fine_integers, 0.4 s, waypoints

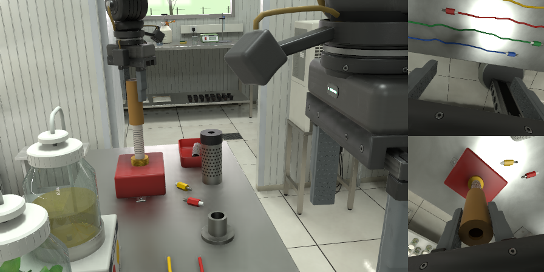R 670 -255 1117, -1 0 -100, -82 57 0, 36. L 435 414 1160, 0 0 -100, 0 -100 0, 110. Base. Camera 559 657 1323, -6 -94 -33, -100 7 -2
67040,-25530,111714,14520,-27780,-4,3571,43461,41350,116007,-31416,-8,-4,11000,0,0,0

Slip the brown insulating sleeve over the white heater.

67058,-25551,104852,14554,-27845,-72,3169,43468,41368,115998,-31416,-5,-6,11000,8,0,1
